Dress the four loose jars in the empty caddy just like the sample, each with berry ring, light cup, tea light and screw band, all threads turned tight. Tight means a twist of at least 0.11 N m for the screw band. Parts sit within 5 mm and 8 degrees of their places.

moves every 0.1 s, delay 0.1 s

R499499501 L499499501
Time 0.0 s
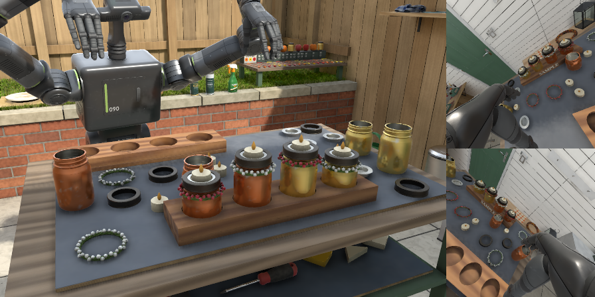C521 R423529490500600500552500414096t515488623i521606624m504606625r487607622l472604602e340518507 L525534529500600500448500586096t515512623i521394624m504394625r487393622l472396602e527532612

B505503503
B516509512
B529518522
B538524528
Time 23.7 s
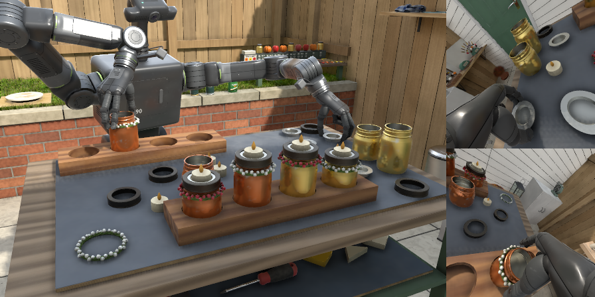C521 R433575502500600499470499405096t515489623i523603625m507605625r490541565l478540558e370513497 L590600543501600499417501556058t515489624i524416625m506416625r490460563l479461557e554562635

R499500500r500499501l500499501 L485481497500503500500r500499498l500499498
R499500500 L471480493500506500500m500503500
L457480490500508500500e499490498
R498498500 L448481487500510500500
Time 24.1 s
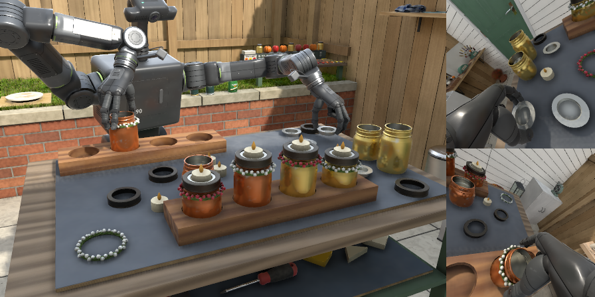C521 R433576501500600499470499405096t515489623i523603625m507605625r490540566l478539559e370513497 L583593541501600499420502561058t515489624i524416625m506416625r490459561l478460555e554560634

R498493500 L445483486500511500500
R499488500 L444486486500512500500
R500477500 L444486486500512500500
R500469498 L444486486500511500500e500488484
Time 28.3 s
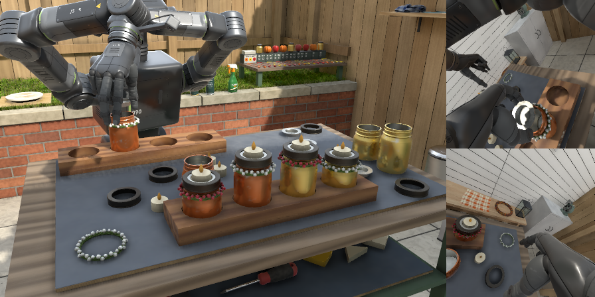C521 R451553442500600499484499401096t515489623i523603625m507605625r490540566l478539559e380520490 L433561502500600498514502599058t515489624i524416625m506416625r490459561l478460555e507521564

L499509503
L499511502
L500513502
L500512502
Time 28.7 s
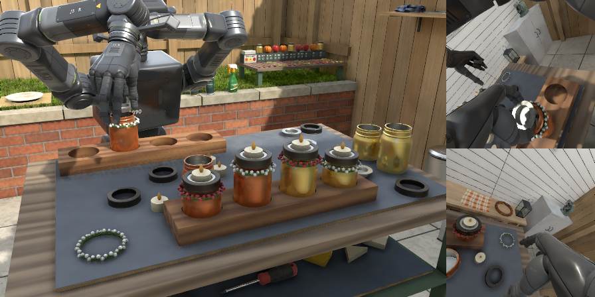C521 R451553442500600499484499401096t515489623i523603625m507605625r490540566l478539559e380520490 L433566502500600498514502599058t515489624i524416625m506416625r490459561l478460555e508521564

L500509501
hold
L500501502
hold
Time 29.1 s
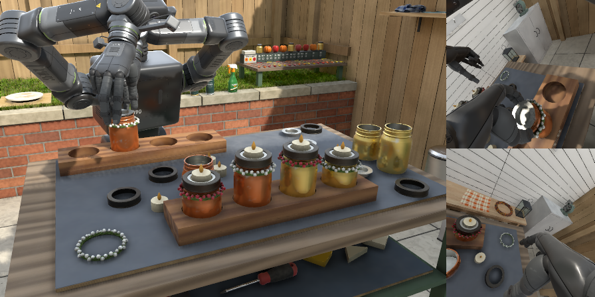C521 R451553442500600499484499401096t515489623i523603625m507605625r490540566l478539559e380520490 L433570502500600498514502599058t515490624i524416625m506416625r490459561l478460555e508523563

hold
Rt500507501i500499500m500497500 Lt501496500i499502500m500502500r500499499
Rt500513501i500493500m500492500 L500501501t500499500i500501500m500501500r500500499
Rt500515501i500491500m500488500 Lt500501500i500499500m500499500r500501500
Rt500513500i501493499m500488500 Lt500501500i500498500m500498500r500500501
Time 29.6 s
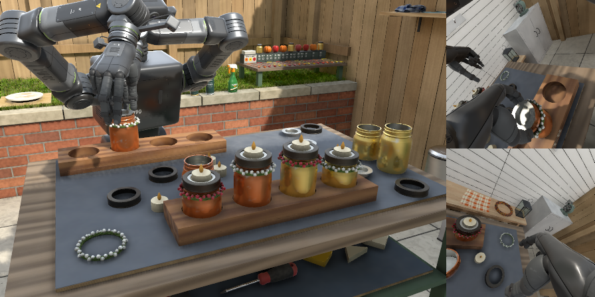C521 R451553442500600499484499401084t515499624i523597627m507599625r490540566l478539559e380520490 L433570502500600498514502599059t515490624i524416625m506416625r490459560l478460555e508523563

Rt500513500i501492499m500488500 L500501502t500502500i500497500m500497500
Rt500508500i500490500m500488500 L500499502t500502500i500497500m500497500
Rt500507500i500488500m500489500 L500493502t500506500i500495500m500495500r500500501l500500501
R501499502t500504500i500499500m500500499 L501485502t500506500i500495500m500495500r500500502l500501502
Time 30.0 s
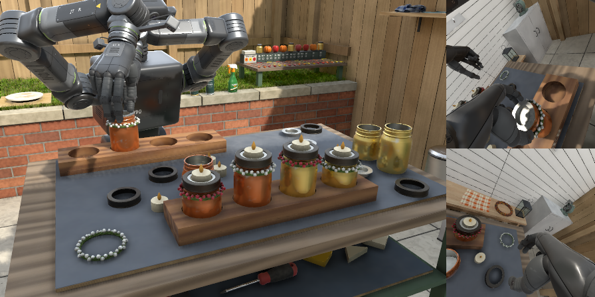C521 R451553442500600499484499401057t515512624i524585626m506584625r490540566l478539559e380520490 L433570503500600499514501599065t515492624i524413625m506412625r490459561l478460555e508523563

R504502500500503500500t500507500i500501500m500501500r500500498l501500498 L504473505m500497500l501501503
R508507498500506500500t500501500i500497500m500497500r500500501l501500500 L510464509r500500502l501501503
R514515494500510500500t500501500i500495500m500496500r500500499 L523464517500499500500r500500502l500500502e516488521
R518522492500514500500t500498500i500499500m500499500r500500501 L536471526r500500502l500500502e527491528
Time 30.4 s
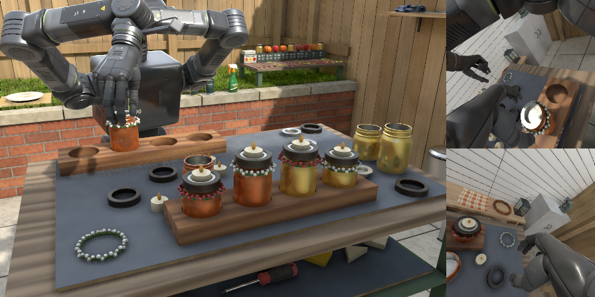C521 R453555441500600499478499402049t515517624i524581626m506581625r490540566l479539559e383520490 L435559505500600498514502599074t515498624i524409625m506408625r490459564l479461558e509520566

R522528490499516500500t500499500i500499500m500499500 L544481532500499500500e535497532
R523532490499517500500t500498500i500498500 L545489534500499500500
R522538489500517500500t500499500m500498500 L546495535500498500500
R520541489500516500500 L546498535
